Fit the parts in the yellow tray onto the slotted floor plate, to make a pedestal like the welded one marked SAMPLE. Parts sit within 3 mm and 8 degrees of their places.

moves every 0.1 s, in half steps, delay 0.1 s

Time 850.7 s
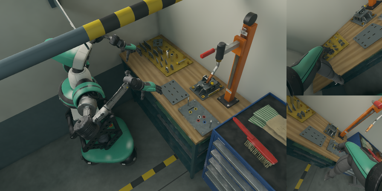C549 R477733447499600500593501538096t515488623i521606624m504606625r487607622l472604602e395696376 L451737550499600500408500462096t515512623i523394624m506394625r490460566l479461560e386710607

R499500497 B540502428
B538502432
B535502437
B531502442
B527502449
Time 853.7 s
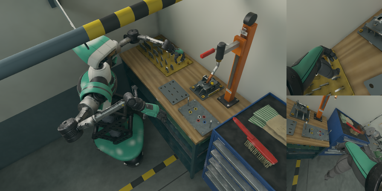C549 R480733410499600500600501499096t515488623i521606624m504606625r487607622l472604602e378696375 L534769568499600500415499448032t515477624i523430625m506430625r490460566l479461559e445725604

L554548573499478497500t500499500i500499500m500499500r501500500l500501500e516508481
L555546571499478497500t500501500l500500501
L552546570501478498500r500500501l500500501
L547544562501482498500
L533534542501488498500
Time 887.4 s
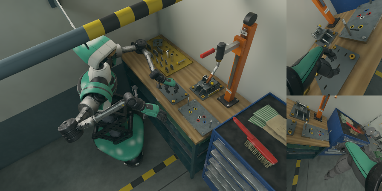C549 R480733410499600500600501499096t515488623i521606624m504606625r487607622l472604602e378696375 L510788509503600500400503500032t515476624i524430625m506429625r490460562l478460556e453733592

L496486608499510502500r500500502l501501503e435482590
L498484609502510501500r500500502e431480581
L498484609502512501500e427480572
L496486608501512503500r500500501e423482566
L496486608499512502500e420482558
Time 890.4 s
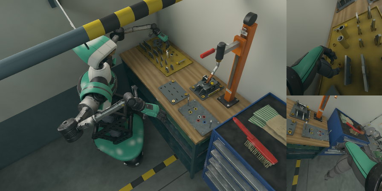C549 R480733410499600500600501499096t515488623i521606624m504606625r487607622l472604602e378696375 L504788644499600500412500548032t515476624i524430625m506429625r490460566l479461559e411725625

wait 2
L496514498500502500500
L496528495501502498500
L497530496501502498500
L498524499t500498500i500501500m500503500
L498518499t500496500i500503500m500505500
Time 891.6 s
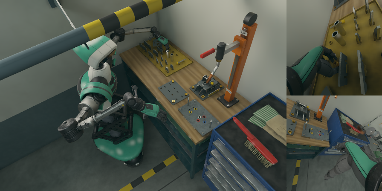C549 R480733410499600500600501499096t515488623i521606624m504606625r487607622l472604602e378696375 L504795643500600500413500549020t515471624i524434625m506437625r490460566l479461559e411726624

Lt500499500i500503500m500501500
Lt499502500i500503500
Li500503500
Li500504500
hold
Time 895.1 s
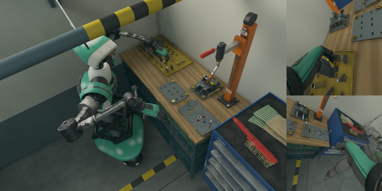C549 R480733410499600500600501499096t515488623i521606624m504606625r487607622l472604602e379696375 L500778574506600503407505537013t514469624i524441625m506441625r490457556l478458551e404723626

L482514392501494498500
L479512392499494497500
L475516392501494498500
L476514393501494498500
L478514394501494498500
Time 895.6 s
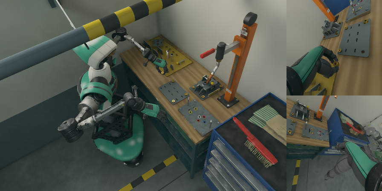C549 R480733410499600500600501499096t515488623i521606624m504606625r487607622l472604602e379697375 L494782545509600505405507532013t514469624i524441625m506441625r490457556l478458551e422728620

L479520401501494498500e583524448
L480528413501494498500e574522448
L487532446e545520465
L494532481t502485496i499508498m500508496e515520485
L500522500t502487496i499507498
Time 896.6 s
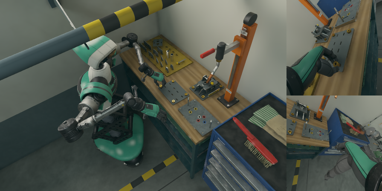C549 R480733410499600500600501499096t515488623i521606624m504606625r487607622l472604602e378697375 L490792524510599506404508528014t515470624i524441625m506441625r490457556l478458551e437735610

hold
L500500500501500498500
L501504498502500496500
L499506497
L500508500501500498500
L500508500
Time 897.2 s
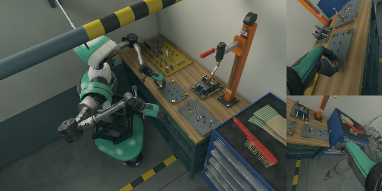C549 R480733410499600500600501499096t515488623i521606624m504606625r487607622l472604602e379697375 L490793524512599507404509528014t515470624i524441625m506442625r490457556l478458551e438736609

L498508499
hold
L496502498
L496502498
L496502498
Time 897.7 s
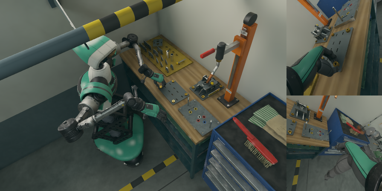C549 R480733410499600500600501499096t515488623i521606624m504606625r487607622l472604602e379697375 L489794524512599507404509528014t515470624i524441625m506442625r490457556l478458551e438736609

L498502499498500504500
L502504501494500511500
L505506503491500513500
L504506505491500513500t501484496i498507498m499507497
L503504504494500511500t501486496i498506498m500506497
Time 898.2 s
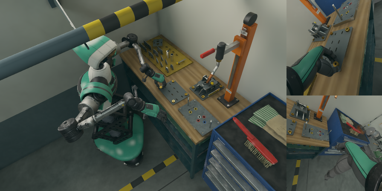C549 R480733410499600500600501499096t515488623i521606624m504606625r487607622l472604602e379697375 L490796524503600502404503528014t515470624i524441625m506441625r490457556l478458551e437736610

L502504501
L502506501t501487496
Lt501486496m499507497
Lt502484495i499508497m499508496
Lt502482494i499509497m499509496
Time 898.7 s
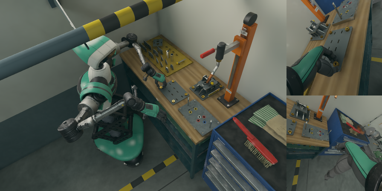C549 R480733410499600500600501499096t515488623i521606624m504606625r487607622l472604602e378697375 L490796524501600501404500528014t515470624i523441625m506441625r490457556l478458551e437736610

Lt502481494
L500504500
hold
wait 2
L500500500500500500500
hold
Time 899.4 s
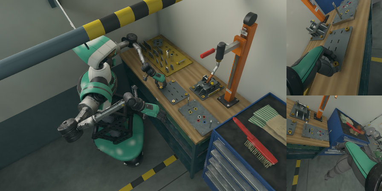C549 R480733410499600500600501499096t515488623i521606624m504606625r487607622l472604602e379697375 L490796524500600501404500528013t515470624i524441625m506442625r490457556l478458551e437736610

hold
hold
Lt501489497i499505498m500505498
Lt500498500i500501500m500501500
Lt500501500i500499500m500499500
Lt500502500i500499500m500499500
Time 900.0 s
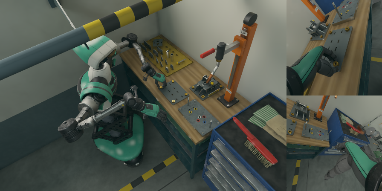C549 R480733410499600500600501499096t515488623i521606624m504606625r487607622l472604602e378697375 L490796524500600501404500528015t515471624i524440625m506440625r490457556l478458551e437736610

Lt500502500i500498500m500498500
Lt500503500i500498500m500498500
Lt500505500i500496500m500496500
Lt500505500
Lt500505500
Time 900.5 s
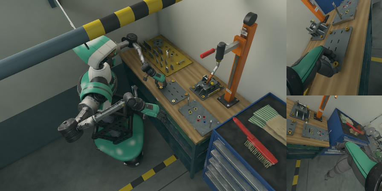C549 R480733410499600500600501499096t515488623i521606624m504606625r487607622l472604602e378697375 L490796524500600501404500528023t514474624i524436625m506436625r490457556l478458551e437736610

hold
L500492500t501500500r500500501
L500470500t500497500i500499500
L502448510501498498500t501495500i499503500m500502500r500502510l501503509
L501434532500496500500t500495500
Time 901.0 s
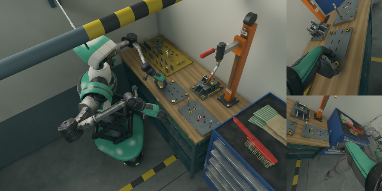C549 R480733410499600500600501499096t515488623i521606624m504606625r487607622l472604602e379697375 L490792524501600501404501527026t515476624i524435625m506435625r490458557l478458551e436734611

L499438558500492500500t500495500
L499462585500486500500t500496500
L499486603500484500500t500498500i500501500m500502500
L499494607499484502500t500501500i501500500m501501500
L499496607499482502500t500499500i500501500
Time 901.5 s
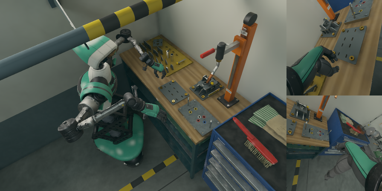C549 R480733410499600500600501500096t515488623i521606624m504606625r487607622l472604602e379697375 L490781545501600501401501517017t515470624i523438625m506438625r490459566l479461559e418727622

L499496606500482500500i500499500
L499496606502484501500
L497496606502484501500
L494496607500482500500
L492494606500482500500
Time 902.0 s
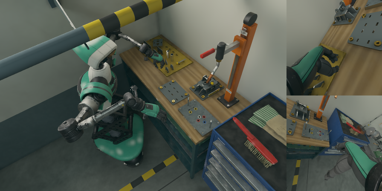C549 R480733410499600500600501499096t515488623i521606624m504606625r487607622l472604602e378697375 L489780573500600501400500501016t515469624i524438625m507438625r490459566l479461559e397721627

L488494606500482500500e436488503
L484496604500484500500
L482496605500484500500
L479498606501482503500
L478496603502482501500
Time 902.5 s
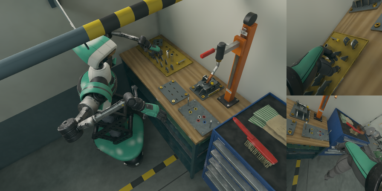C549 R480733410499600500600501499096t515488623i521606624m504606625r487607622l472604602e378696375 L485779602500600500401500485016t515469624i524437625m507438625r490459566l479461559e381717626

L474494602500482500500
L470494602500482500500e455496490
L468494601500484500500
L466494600500484500500
L465496599502482501500
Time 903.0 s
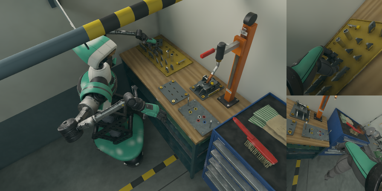C549 R480733410499600500600501499096t515488623i521606624m504606625r487607622l472604602e378696375 L477778630500600500405500469016t515469624i524437625m507438625r490459566l479461559e370715624

L462496600502482501500
L462496600500484500500e483502494
L464494596500484500500e488506496
L466496593500484500500
L470498579502486501500
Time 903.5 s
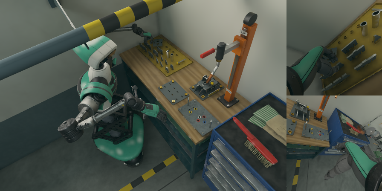C549 R480733410499600500600501499096t515488623i521606624m504606625r487607622l472604602e378696375 L467777656499600500411499454016t515469624i524437625m507438625r490459566l479461559e366715622

L481506551502492501500
L492510525500496500500
L497508510
L500504504
L499500502
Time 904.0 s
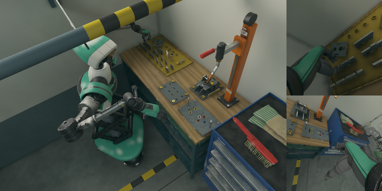C549 R480733410499600500600501499096t515488623i521606624m504606625r487607622l472604602e378696375 L464778666499600499414499449016t515469624i524437625m507438625r490459566l479461559e367715623

hold
hold
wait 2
L499524497500498500500
L497550496
L499560497502498501500
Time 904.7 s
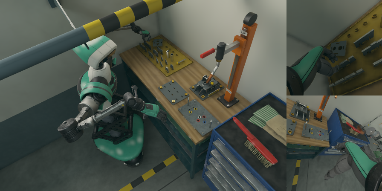C549 R480733410499600500600501499096t515488623i521606624m504606625r487607622l472604602e378696375 L463784666499600500414499448016t515469624i524437625m507438625r490459566l479461559e367715623

L498554499t500498500i500503500m500503500
L500540500t500496500i500505500m500505500
L500526500i500505500m500505500
Lt500496500i500505500m500505500e500508500
Lt500497500i500505500m500505500
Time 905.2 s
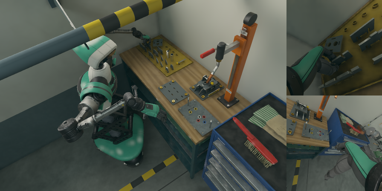C549 R480733410499600500600501499096t515488623i521606624m504606625r487607622l472604602e379697375 L463793666499600500415499448007t515465624i524443626m507443626r490459566l479461559e370716624

Lt500497500i500506500m499500500
Lt499500500i500502499m499501499
Lt501491497i499505498m499506497r500500499l500500499
Lt502481492i498509495m499510495r500500497l500500497
Lt503476489i497512494m499512494l501500497
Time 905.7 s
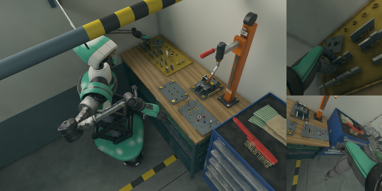C549 R480733410499600500600501499096t515488623i521606624m504606625r487607622l472604602e378697375 L463793666499600500415499448001t515462624i524446625m506446625r490459565l479461558e370717624

L498496499r500500497
L500488500t503478491i497512495m500512494r500500497l501499497
L500478500
L498464499r500500497l500500498
L498444499r500500497l500500498
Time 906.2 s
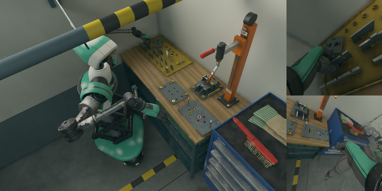C549 R480733410499600500600501499096t515488623i521606624m504606625r487607622l472604602e379697375 L463790666499600500415499448001t516461623i524446625m507446625r490459560l479460554e368716623

L501428494
L510422472498500499500
L520430445r499499498l500499499
L530458421e498498499
L535486406501500498500e505502503
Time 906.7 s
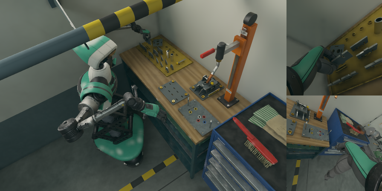C549 R480733410499600500600501499096t515488623i521606624m504606625r487607622l472604602e379697375 L467773655499600500415499448000t516461624i524446625m507446625r490459557l479460552e365714622

L538498400r500499499l500499499e515502506
L536500399e525502508
L537500398e530506511
L537496398498500499500e537508512
L536498399
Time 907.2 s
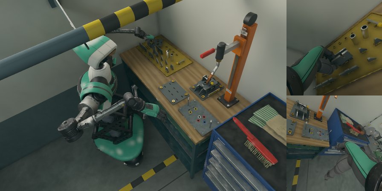C549 R480733410499600500600501499096t515488623i521606624m504606625r487607622l472604602e378696375 L477773628501600501415501448000t516461624i524446625m507446625r490458556l478459551e372715624

L536500399
L536500399499500497500
L536498399
L536498399
L537498398
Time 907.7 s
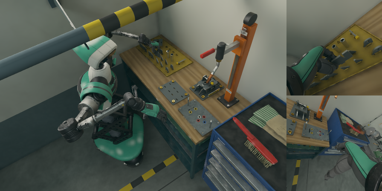C549 R480733410499600500600501499096t515488623i521606624m504606625r487607622l472604602e379697375 L487773601502600500415502447000t516461624i524446625m507446625r490458556l478459551e390719627

L536500399
L536500399
L536498399
L535498399501502498500e601520471
L535498399e602514460
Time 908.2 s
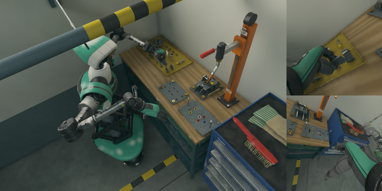C549 R480733410499600500600501499096t515488623i521606624m504606625r487607622l472604602e379697375 L497774574502600501415502448000t516461624i524446625m507446625r490458556l478459551e416725623

L536498399499500497500
L535498399
L535500399
L536498399501500498500
L535498399e578506423
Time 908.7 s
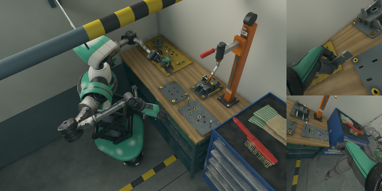C549 R480733410499600500600501499096t515488623i521606624m504606625r487607622l472604602e378697375 L508774547503600501415503448000t516461624i524446625m507446625r490458556l478459551e442730607

L534498400e571502420
L535498401499500497500e561504417
L534506403e554508413
L532516408e544508415
L521544434e526520437
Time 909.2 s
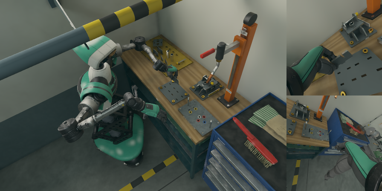C549 R480733410499600500600501499096t515488623i521606624m504606625r487607622l472604602e379697375 L518777520504600501415504447000t516461624i524446625m507446625r490458556l478459551e458732584

L512564463e508528463
L505562487e499526484
L501540498
L498522504
L499508502
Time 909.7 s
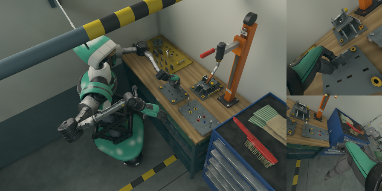C549 R480733410499600500600501499096t515488623i521606624m504606625r487607622l472604602e378696375 L519790515505600501415504447000t516461624i524446625m507446625r490458556l478459551e459737578

hold
hold
L497498501
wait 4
L500496500
hold
hold
hold
L497498501505506503500m498513493r500499499
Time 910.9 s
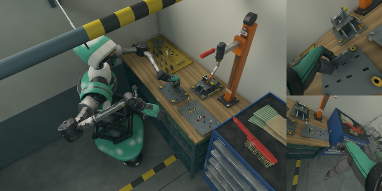C549 R480733410499600500600501499096t515488623i521606624m504606625r487607622l472604602e378696375 L519790515505600501415504448000t516461624i524446625m507446625r490458556l478459551e459737578

L497500501511510506500
L498502499509506505500
L498504499
L499504502
L499502502
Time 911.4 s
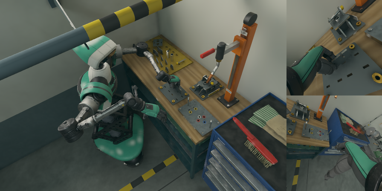C549 R480733410499600500600501499096t515488623i521606624m504606625r487607622l472604602e378696375 L519791515502600506413505452000t516462624i524446625m503447625r490457556l478459551e459737577

L502500501
L504500502
L504500502
L503500504
hold
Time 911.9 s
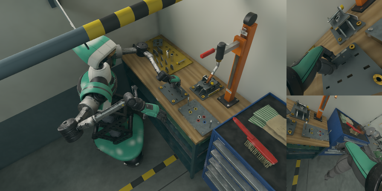C549 R480733410499600500600501499096t515488623i521606624m504606625r487607622l472604602e378696375 L520792516502600506413505452000t516462624i524446625m503447625r490457556l478459551e459737577

L497502501i496513494
L496504498
L496508498
L497510501
L497512501
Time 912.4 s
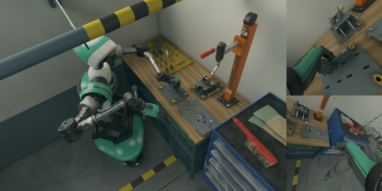C549 R480733410499600500600501499096t515488623i521606624m504606625r487607622l472604602e378696375 L520792516502600506413505452000t516462624i523446625m503447625r490457556l478459551e459738577

L500498500
Lt501478491i498513495
hold
hold
hold
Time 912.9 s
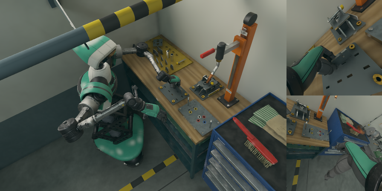C549 R480733410499600500600501500096t515488623i521606624m504606625r487607622l472604602e379696375 L520792516502600506413505452000t515462624i523446625m503448624r490457556l478459551e459738577

hold
L497500501
hold
hold
hold
L500494500500506500500
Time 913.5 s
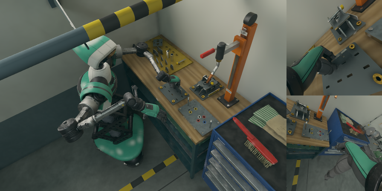C549 R480733410499600500600501499096t515488623i521606624m504606625r487607622l472604602e378696375 L519792516502600506413505452000t516462624i523446625m503448624r490457556l478459551e459738577

L500488500499512502500t500477490i497514494m502511494
L500488500498514499500
L500490500498514499500
Li498513494m499509495
hold
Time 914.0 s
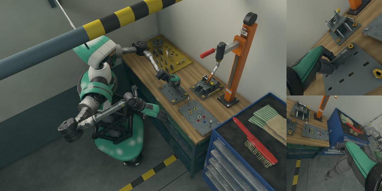C549 R480733410499600500600501499096t515488623i521606624m504606625r487607622l472604602e378696375 L519790516502600505408504461000t515462624i523446625m507447625r490457556l478459551e458737580

hold
hold
hold
L500498500500498500500
L501500498502490501500
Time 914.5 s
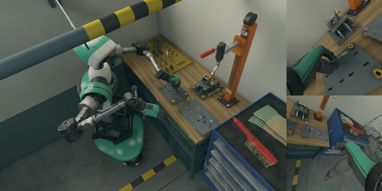C549 R480733410499600500600501499096t515488623i521606624m504606625r487607622l472604602e378696375 L519790516502600505408504460000t514462624i525448625m507446625r490457556l478459551e458737580

L501502498502488501500
L501504498
L502504501
L500502500t503477490m499512494
L496500498
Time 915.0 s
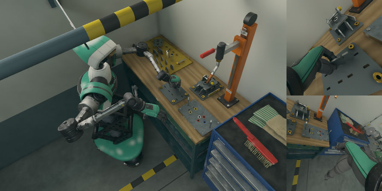C549 R480733410499600500600501499096t515488623i521606624m504606625r487607622l472604602e378696375 L520792516501600506410504456000t514462624i525448625m507446625r490457556l478459551e459738578

L495500497
L493502496m497510495
L491502495
hold
L500504500t504477490i496511495m498512494
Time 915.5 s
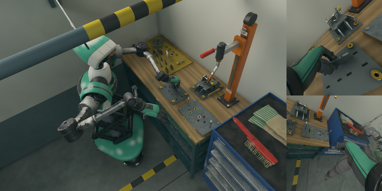C549 R480733410499600500600501499096t515488623i521606624m504606625r487607622l472604602e378696375 L518792515502600506410504456000t514462624i525448625m507446625r490457556l478459551e459738578

L504506502
L503508504
L503512504
L503514504
L500498500500500500500
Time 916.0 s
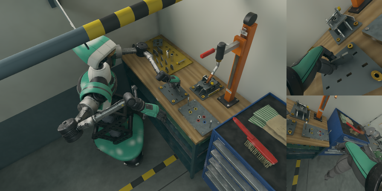C549 R479733410499600500600501499096t515488623i521606624m504606625r487607622l472604602e378696375 L519792515502600506410504456000t514462624i523448625m506446625r490457556l478459551e459738578

L499498502
hold
hold
hold
hold
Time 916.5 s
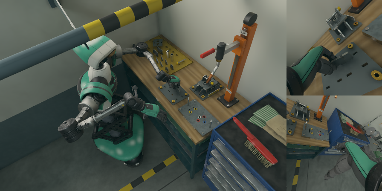C549 R480733410499600500600501499096t515488623i521606624m504606625r487607622l472604602e378696375 L519792515502600506410504456000t514462624i523447625m506446625r490457556l478459551e459738578

L501500503502498501500
hold
hold
L500494500500496500500t505476490i498511496
L502490501498492499500
